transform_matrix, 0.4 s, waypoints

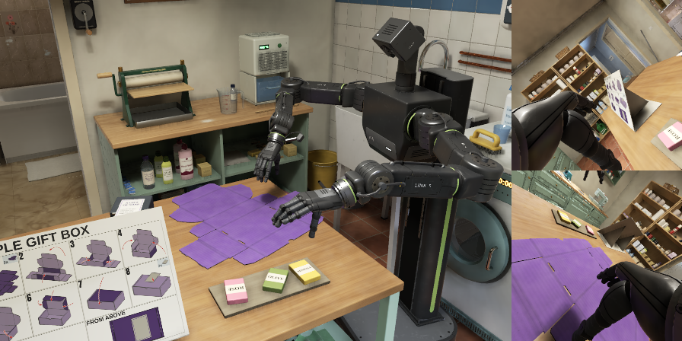R 504 -73 101, 10 10 -99, 70 70 14, 81, tips 13 -10 103, 18 89 104, 3 90 105, -11 90 102, -24 88 86. L 634 496 245, 53 -2 -85, -85 4 -53, 81, tips 13 10 103, 18 -89 104, 3 -90 105, -11 -90 102, -24 -88 86. Base. Camera 943 1295 765, -25 -88 -41, -96 28 -3
right matrix: -0.708 0.699 0.099 0.504 0.706 0.701 0.098 -0.073 -0.001 0.139 -0.990 0.101; gripper: 0.081; thumb: 0.013 -0.010 0.103; index: 0.018 0.089 0.104; middle: 0.003 0.090 0.105; ring: -0.011 0.090 0.102; little: -0.024 0.088 0.086
left matrix: -0.046 -0.849 0.526 0.634 -0.999 0.042 -0.019 0.496 -0.006 -0.527 -0.850 0.245; gripper: 0.081; thumb: 0.013 0.010 0.103; index: 0.018 -0.089 0.104; middle: 0.003 -0.090 0.105; ring: -0.011 -0.090 0.102; little: -0.024 -0.088 0.086
base: 0.000 0.000 0.000

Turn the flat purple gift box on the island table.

right matrix: -0.708 0.699 0.099 0.504 0.706 0.701 0.098 -0.073 -0.001 0.139 -0.990 0.089
left matrix: -0.079 -0.884 0.461 0.689 -0.997 0.073 -0.030 0.390 -0.007 -0.462 -0.887 0.178
